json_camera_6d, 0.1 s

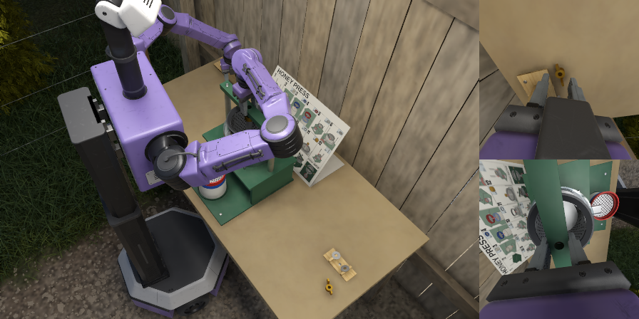R 33 -178 1419, 5 57 82, -81 50 -30, 36. L -36 -370 1932, 1 60 80, -98 16 -11, 40. Base. Camera 1394, -1 -59 -80
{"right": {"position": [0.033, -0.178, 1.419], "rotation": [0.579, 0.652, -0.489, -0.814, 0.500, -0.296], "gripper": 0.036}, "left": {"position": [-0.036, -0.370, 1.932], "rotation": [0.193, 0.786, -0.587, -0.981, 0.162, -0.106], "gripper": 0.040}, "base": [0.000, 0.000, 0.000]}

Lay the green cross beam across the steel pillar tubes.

{"right": {"position": [0.032, -0.178, 1.419], "rotation": [0.579, 0.651, -0.491, -0.814, 0.493, -0.306], "gripper": 0.026}, "left": {"position": [-0.037, -0.370, 1.931], "rotation": [0.193, 0.786, -0.587, -0.981, 0.163, -0.104], "gripper": 0.040}, "base": [0.000, 0.000, 0.000]}
